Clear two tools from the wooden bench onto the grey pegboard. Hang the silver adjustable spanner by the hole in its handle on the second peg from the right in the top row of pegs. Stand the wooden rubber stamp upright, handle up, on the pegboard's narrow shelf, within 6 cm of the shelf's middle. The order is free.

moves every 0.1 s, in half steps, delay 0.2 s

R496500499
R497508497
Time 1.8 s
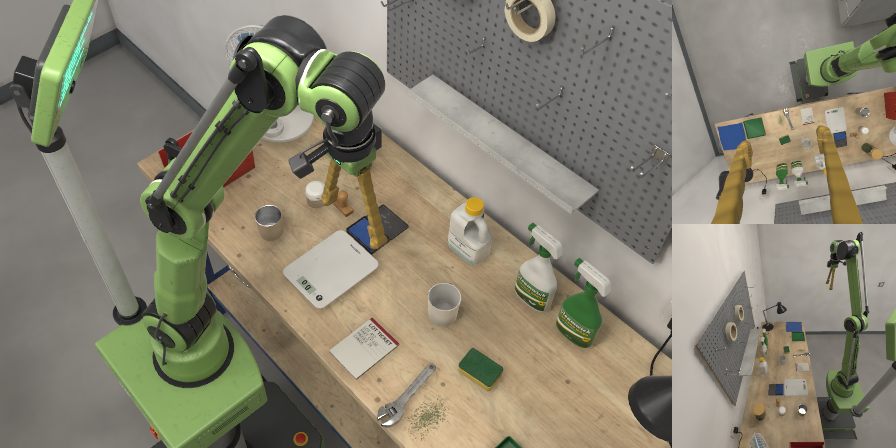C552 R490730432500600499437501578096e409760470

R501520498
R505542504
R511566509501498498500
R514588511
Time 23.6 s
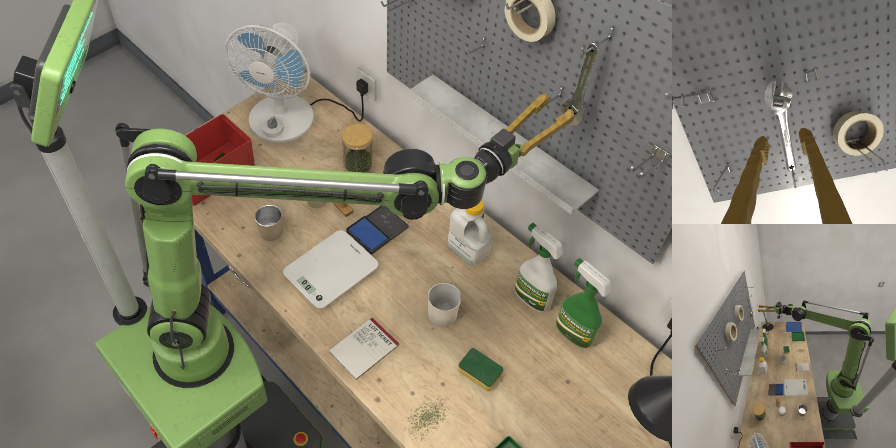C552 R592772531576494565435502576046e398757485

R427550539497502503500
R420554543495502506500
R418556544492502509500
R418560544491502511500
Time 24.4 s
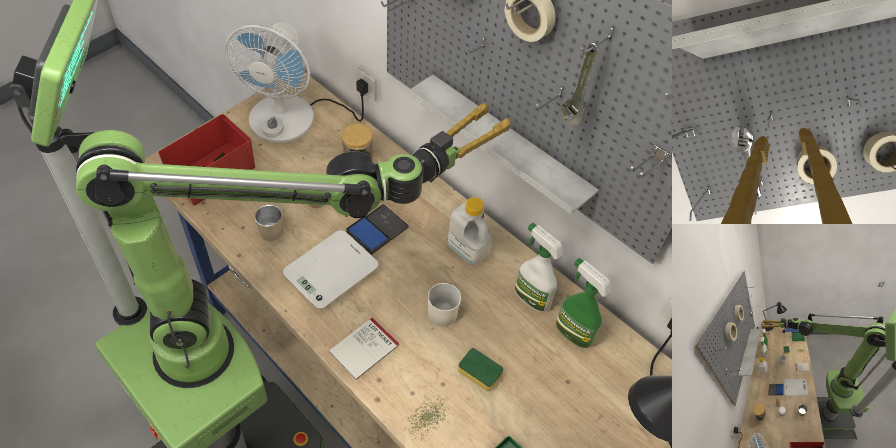C552 R565793548578503563437502578046e374757484

R418558544487502515500
R419556545487502515500
R422556542489502517500
R423554540489502517500
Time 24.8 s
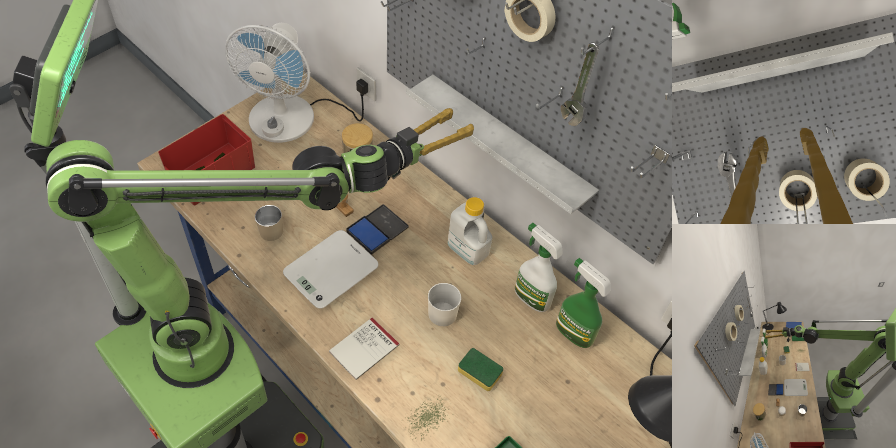C552 R548805557579516560439501579049e361758479

R424554539488502518500
R424554539488502518500
R423556540488504518500
R423556540488504518503
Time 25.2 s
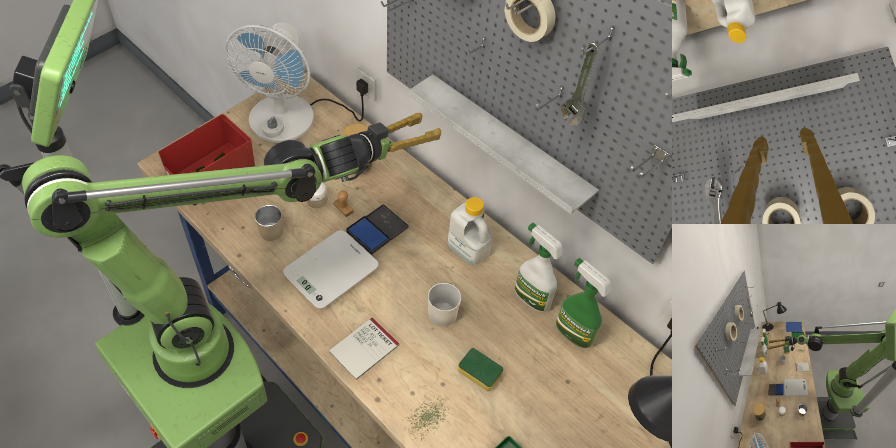C552 R532817567578529556441501581049e353761472

R419558542488504518500
R418560544489504520500
R418560544489502520500
R418558544489502520500
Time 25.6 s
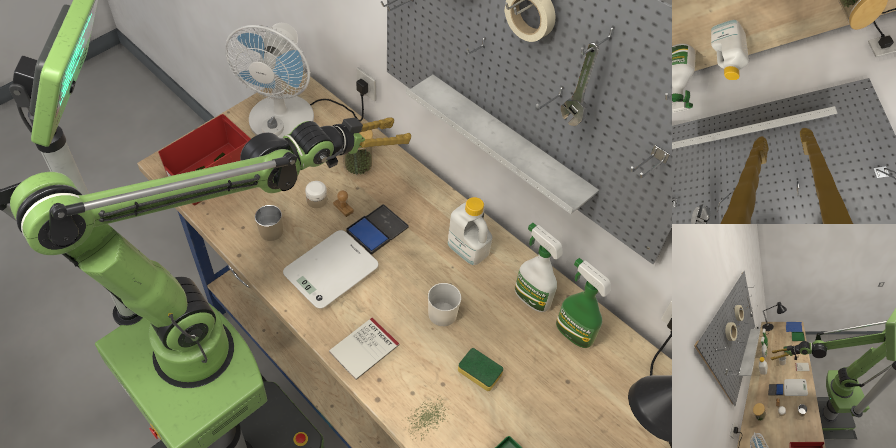C552 R514831577575545549445501583052e352762462

R416560542489502520500
R418562544488504518500
R420568543489502520500
R425572542490502518503
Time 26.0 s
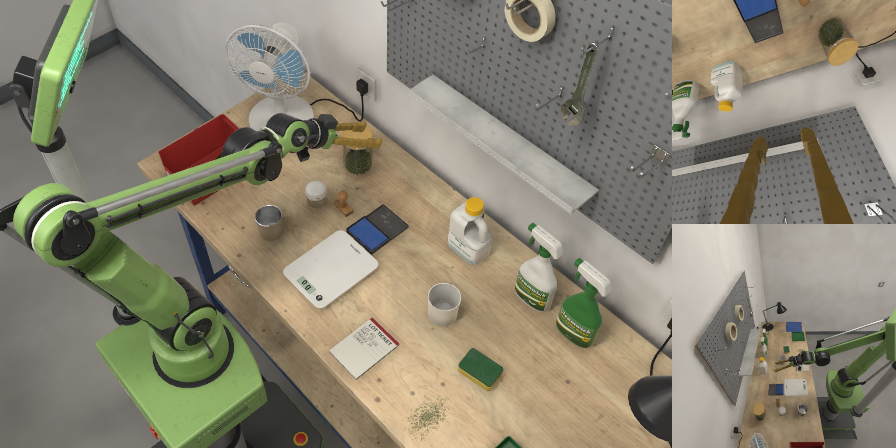C552 R500843585570556544447500585052e356762458

R430580535490502518500
R437586533492502516500
R445592530492502516500
R453598523493502515500
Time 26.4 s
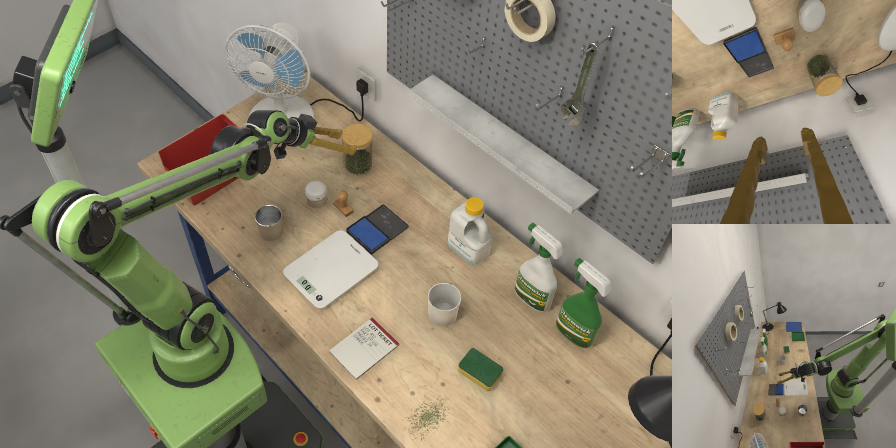C552 R483860595564567537450501586055e368759462

R462602518495500512500
R471604513495500509500
R480604509
R488606505
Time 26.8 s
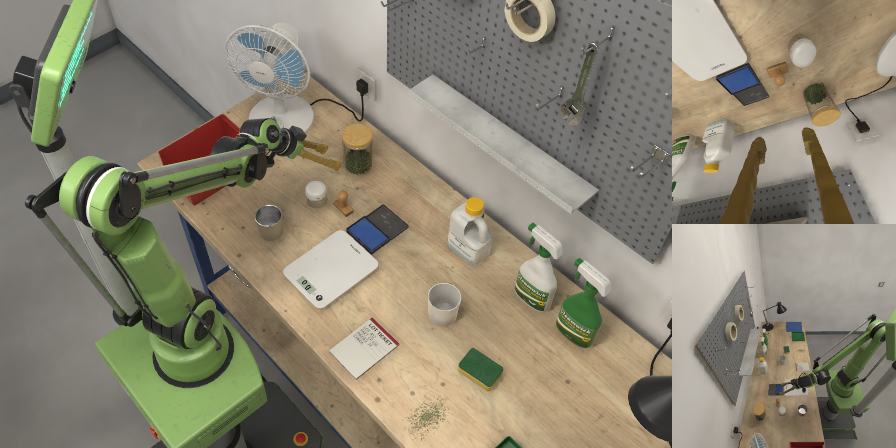C552 R475881600560572534451500587055e378757477

R493602502
R496594499
R497572497
R497548497
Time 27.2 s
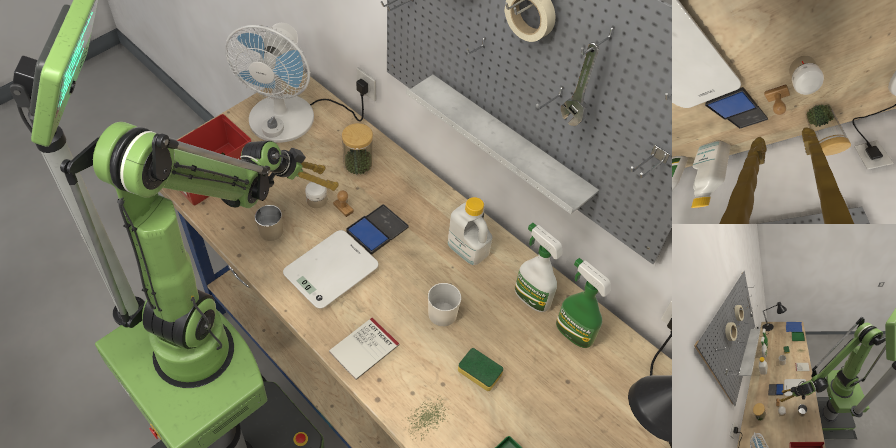C552 R473903601559573533451500587055e390758499

R497524497
hold
R498500499
hold
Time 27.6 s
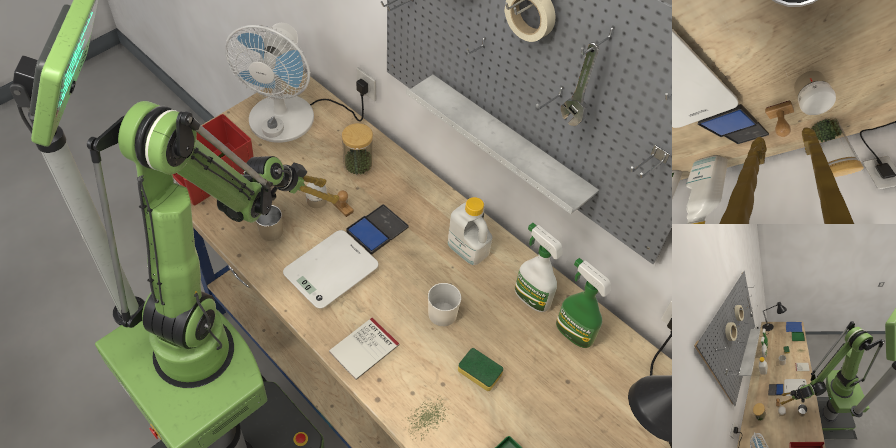C552 R473913601559574533451500587055e394759508

R497498500
hold
hold
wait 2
R499496502
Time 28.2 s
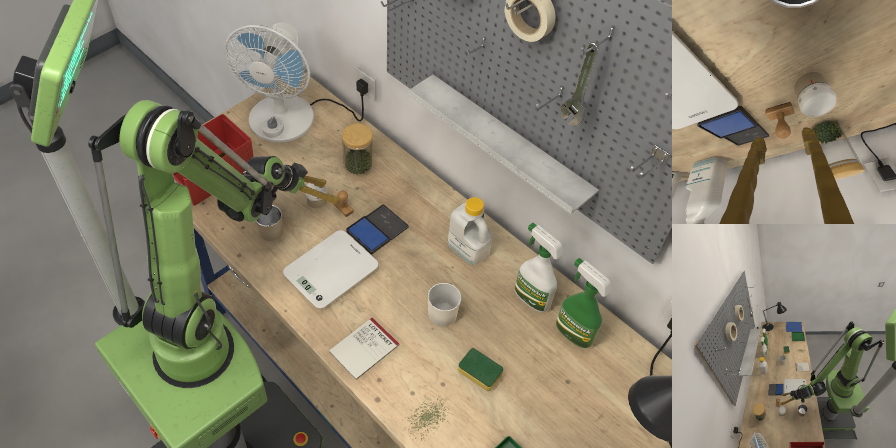C552 R473913601558574533451500587055e394759508

hold
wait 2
R503504503
R512514507
R525530513
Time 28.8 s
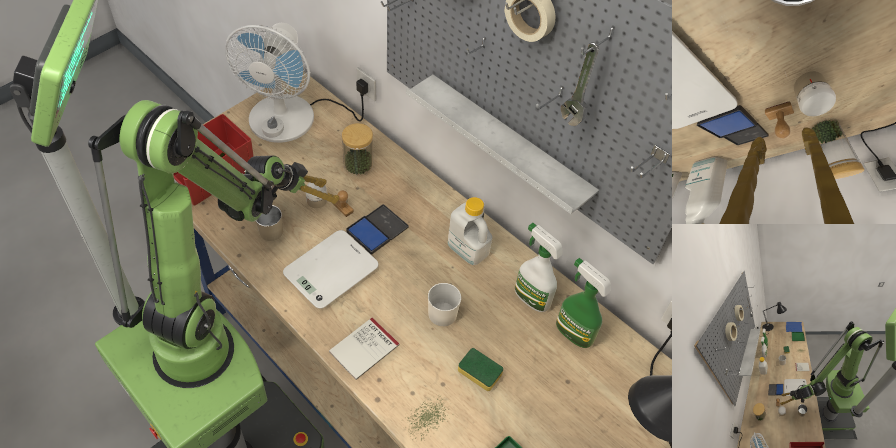C552 R473913601558574533451500587055e395759509

R534540518500500500497
R534540518
R527532514500500500495
R518522507
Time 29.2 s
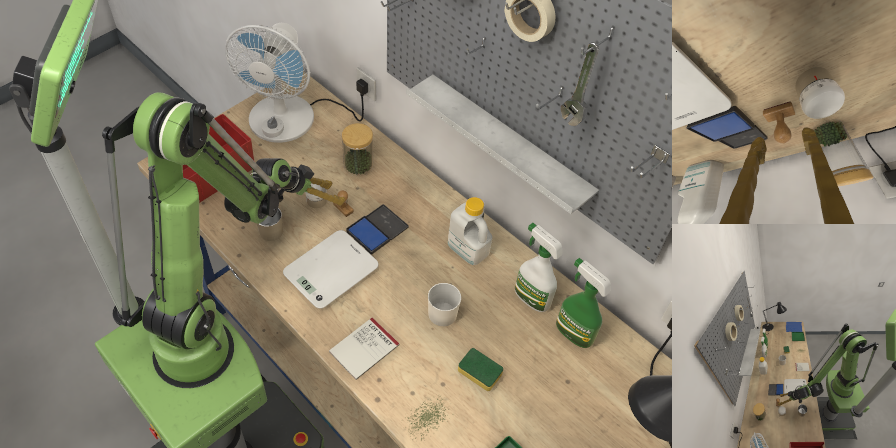C552 R479920605558574533450500587055e402763520

R513514506
R506506502
R500500500
hold
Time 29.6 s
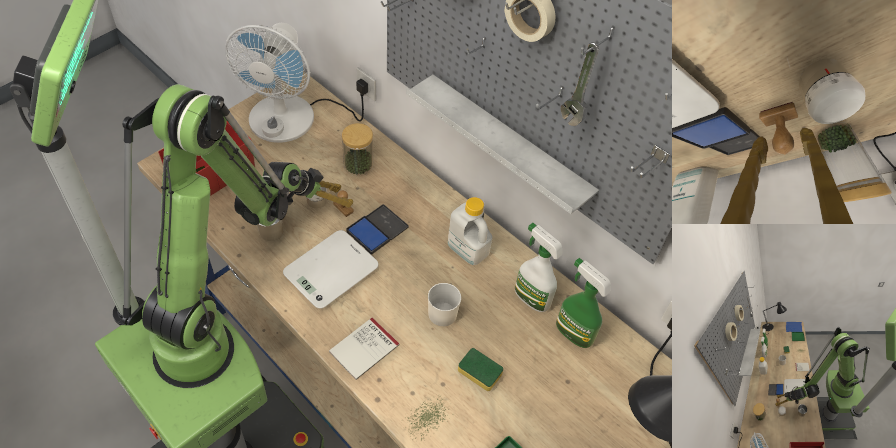C552 R483925607558574533450500587050e406766525

R497498500500500500466
hold
hold
hold
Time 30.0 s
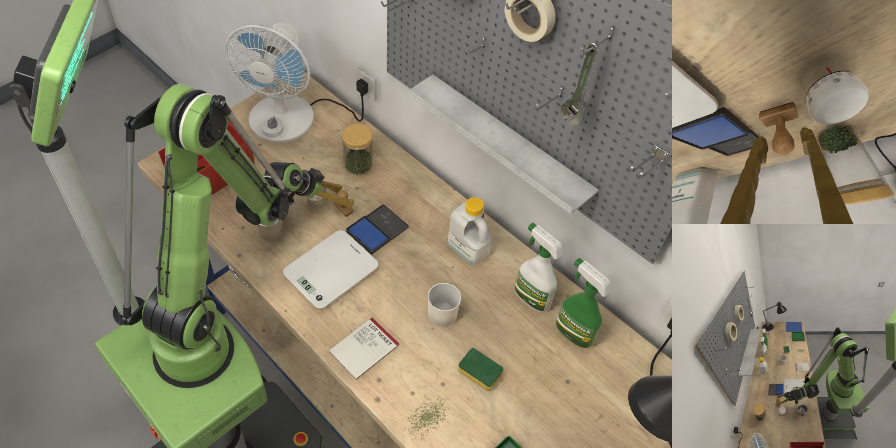C552 R483925607558574533450500587050e407766526

hold
hold
hold
hold
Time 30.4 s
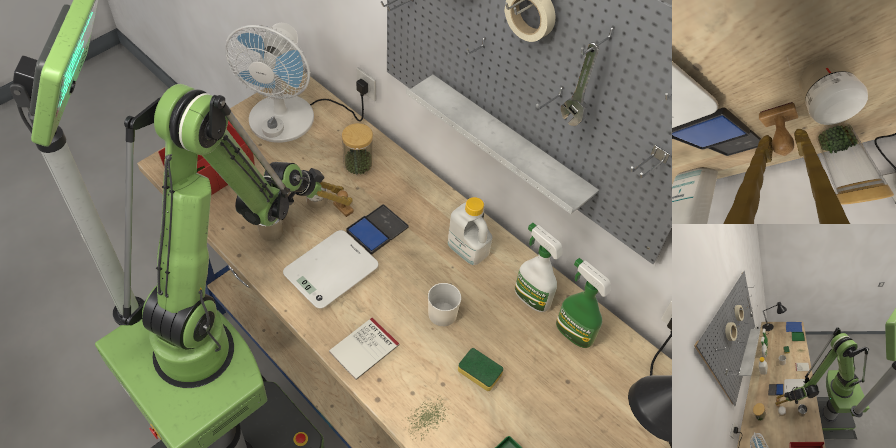C552 R483925607558574533450500587029e406766525

hold
hold
hold
hold
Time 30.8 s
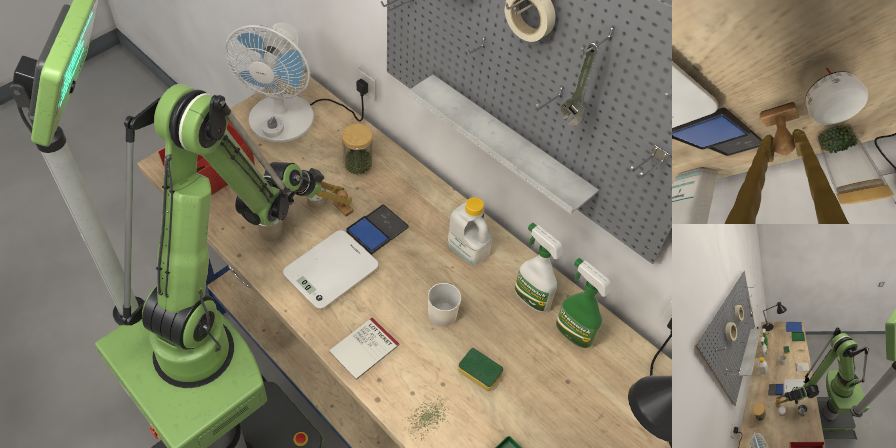C552 R483925607558574533450500587027e406766525

R498486499
R498470499
R498444499
R500422497
R504404495
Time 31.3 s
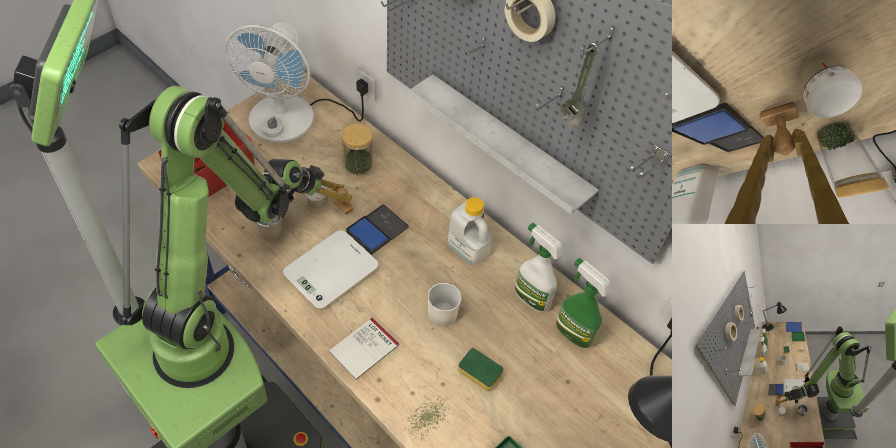C552 R483921607558574533450500587027e405764523

R509394492501500498500
R519392490
R527392486
R538398482
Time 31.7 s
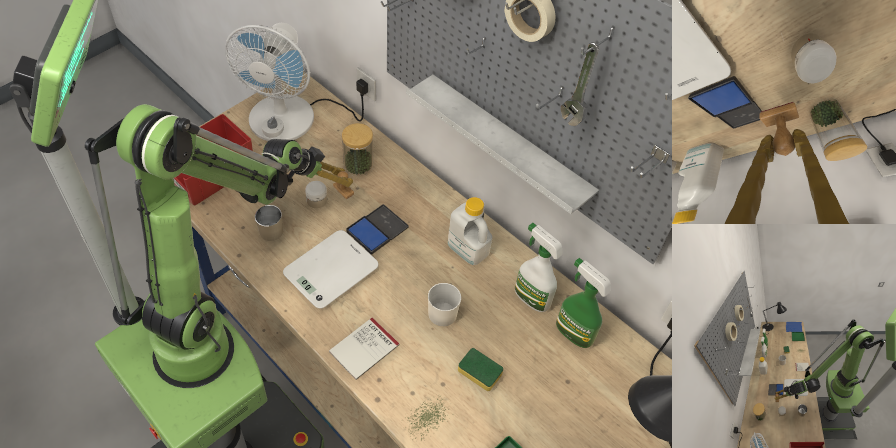C552 R485902606557575532451500587027e394758504

R545402480
R553406476
R558408470
R565414468
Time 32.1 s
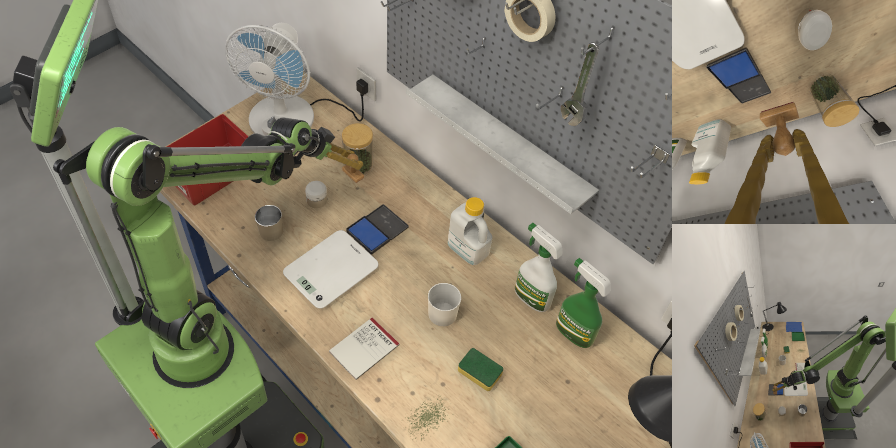C552 R494879602557575533450500587027e381757484

R568418468
R571420467
R571420467
R569420466
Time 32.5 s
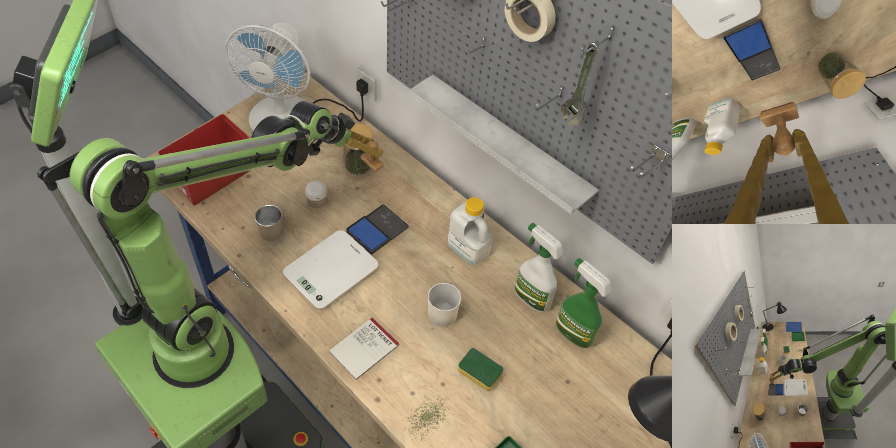C552 R508862595557575533450500587027e376757479

R568422468
R569420466
R569420466
R568422468
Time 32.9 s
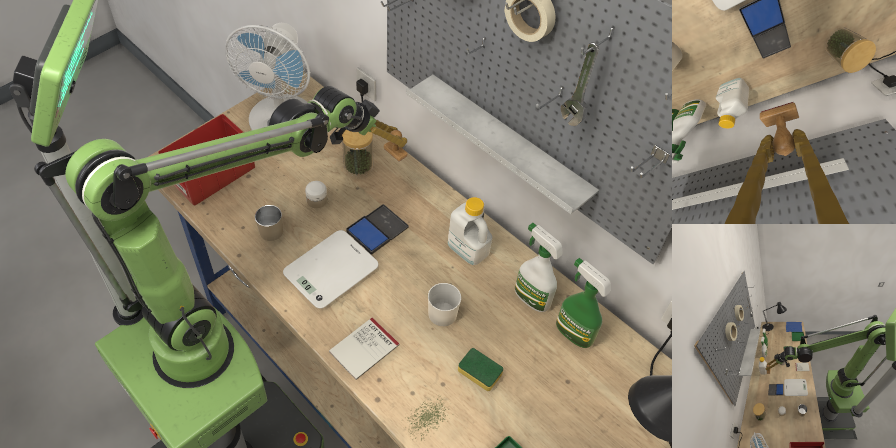C552 R523846588557575533450500587027e375757479

R569422469
R575426471
R581430473
R587438479
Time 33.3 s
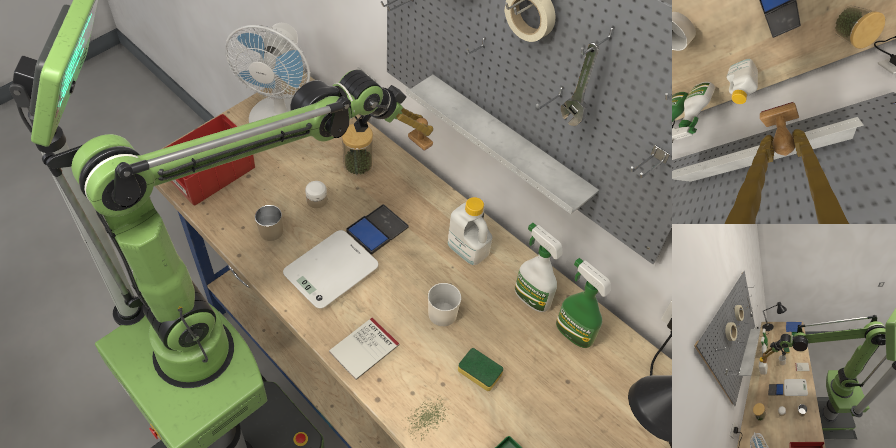C552 R536832583557575533450500587027e377757481

R591448484
R598464495
R601476503
R600492510
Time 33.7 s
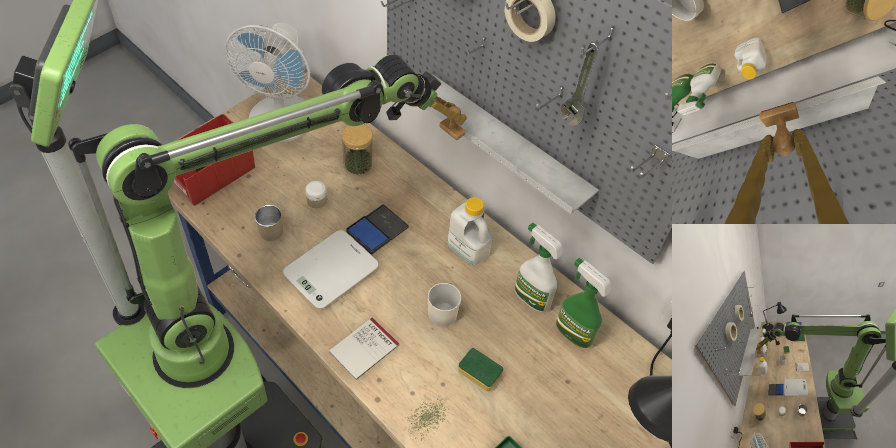C552 R555821579557575533450500587027e386757487

R594504512
R569522510
R542534506
R516534500
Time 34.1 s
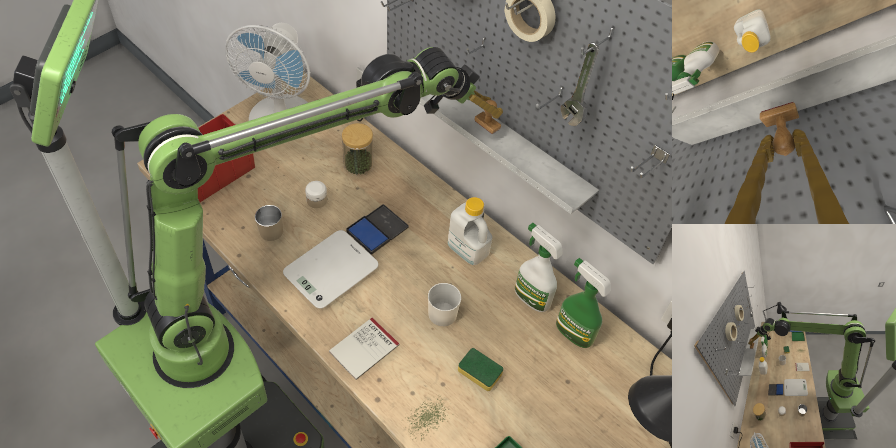C552 R577821582557575533450500587027e407759497

R501524498
R498512499
hold
hold
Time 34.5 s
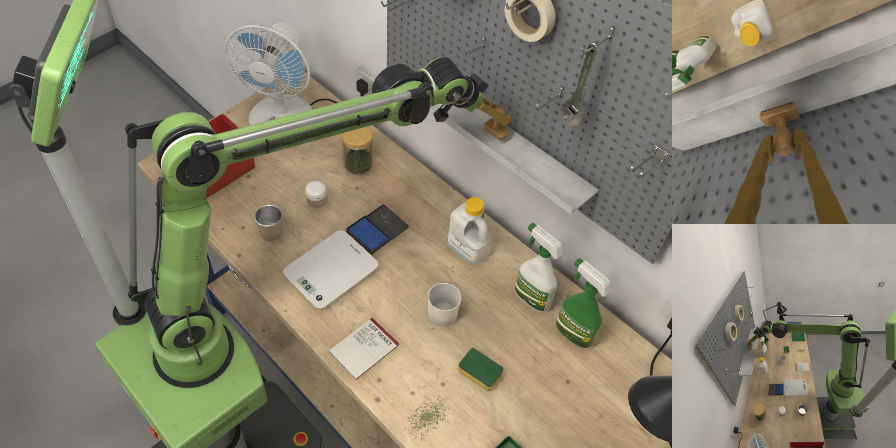C552 R579827582558574533451500587027e409760498

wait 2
R498498496
R498502496
R497506497
R498508499
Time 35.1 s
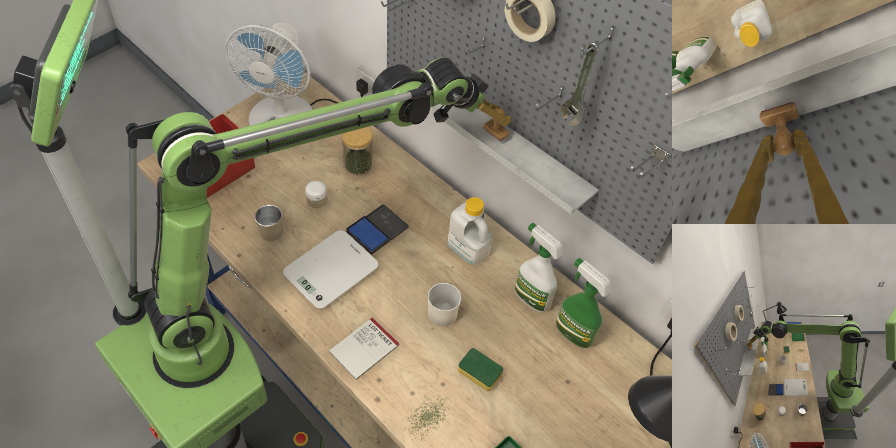C552 R579828582558575533451500587027e409760498

R498508499
R498508499
R497508497
R497508497
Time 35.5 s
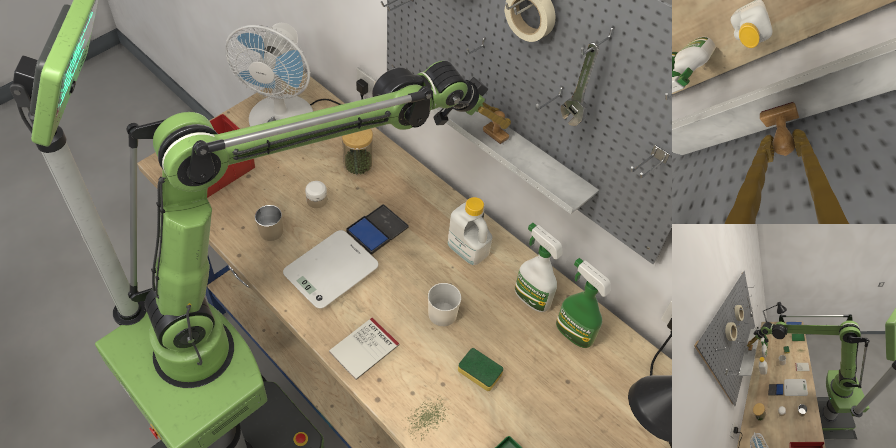C552 R579830582558575533451500587027e410760498

R497498497
hold
hold
hold
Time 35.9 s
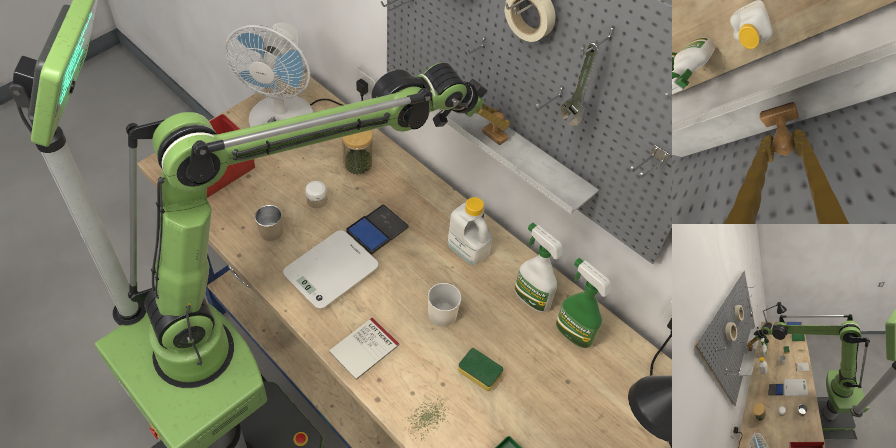C552 R579831582558575533451500587027e410760498

hold
hold
R500498497500500500528
hold
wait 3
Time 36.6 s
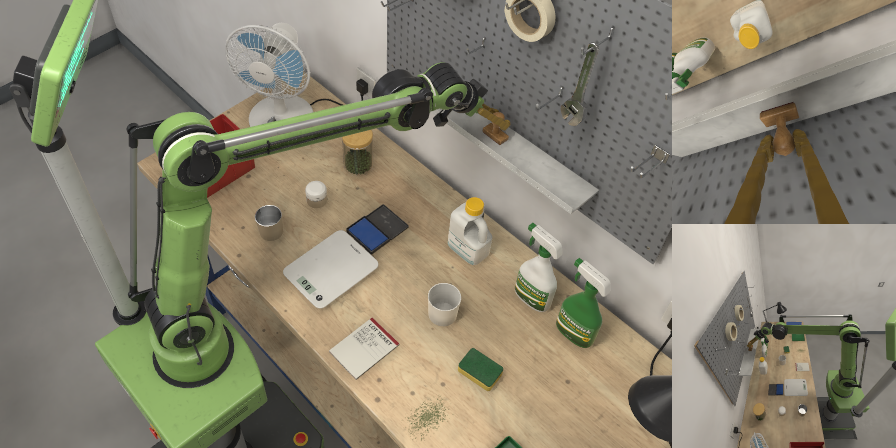C552 R579831582558575533451500587030e410760498

hold
hold
R491492495
R483484489
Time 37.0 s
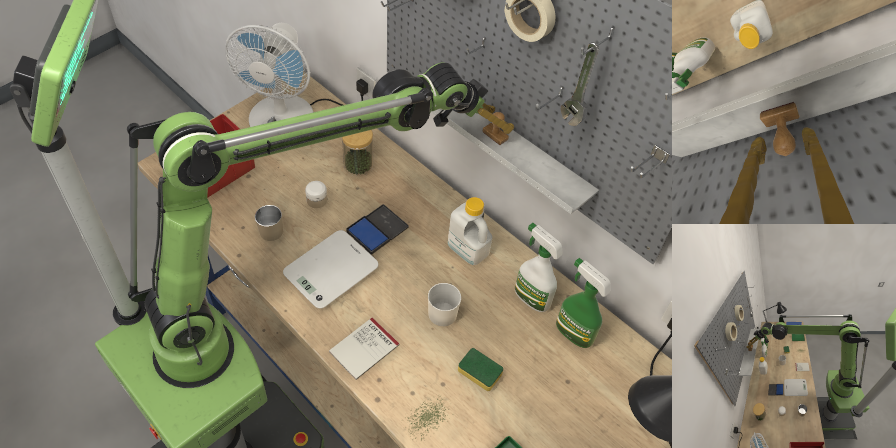C552 R579831582558575533451500587055e410760498

R465468476
R451456465
R437444456
R430438453
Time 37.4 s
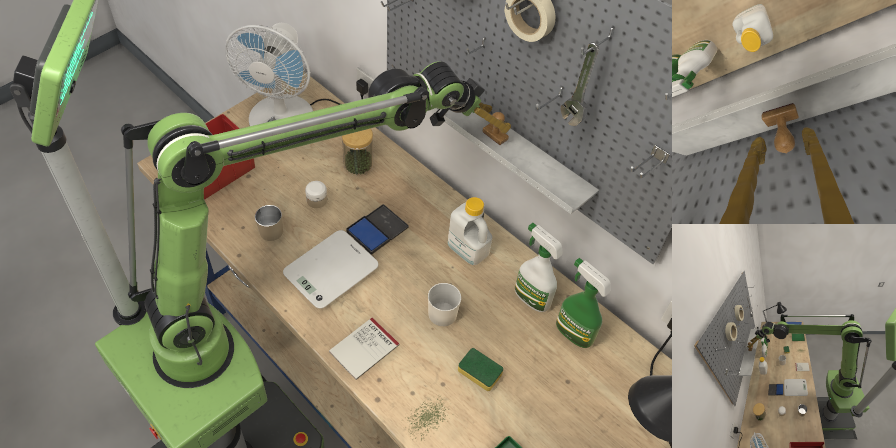C552 R576828580558575533451500587055e406759496

R431440454
R436446458
R454460468
R469472477
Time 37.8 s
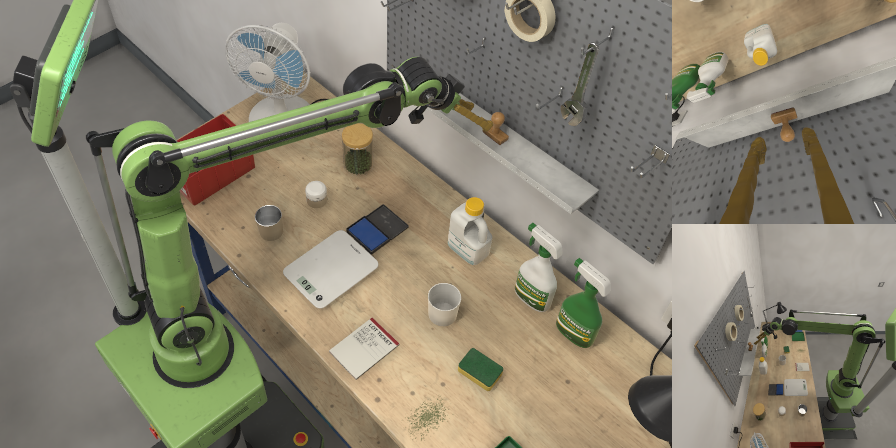C552 R561815570558575533451500587055e387757487

R485486487
R494492495
hold
R498498499
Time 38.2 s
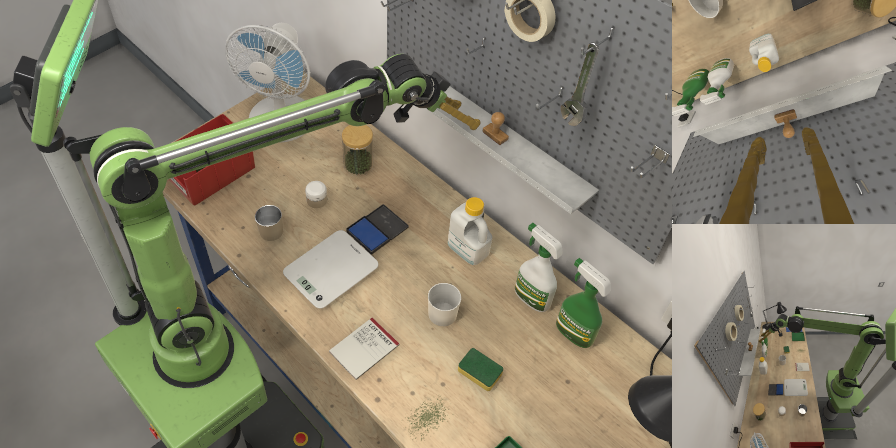C552 R555810567558575533451500587055e383757485

hold
hold
hold
hold
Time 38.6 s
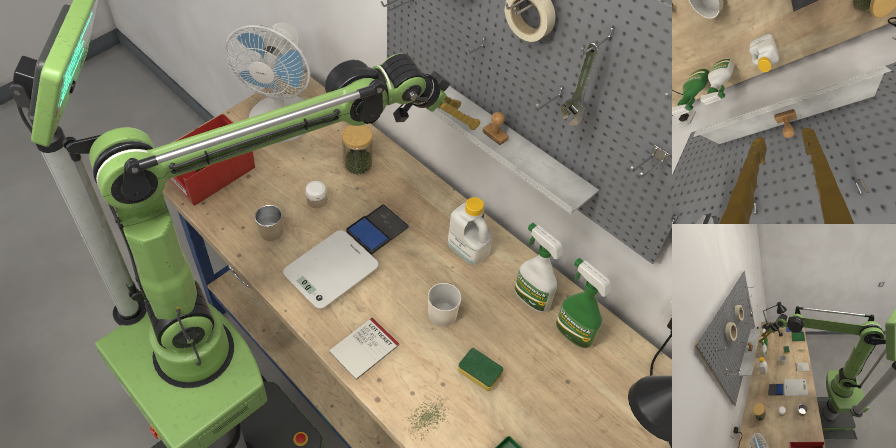C552 R555810567558575533451500587055e383757485

hold
hold
hold
hold
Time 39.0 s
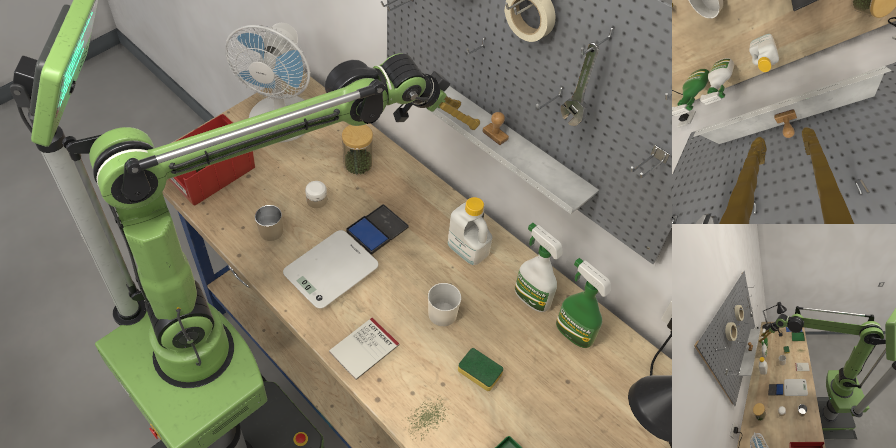C552 R555810567558575533451500587055e383757485

done
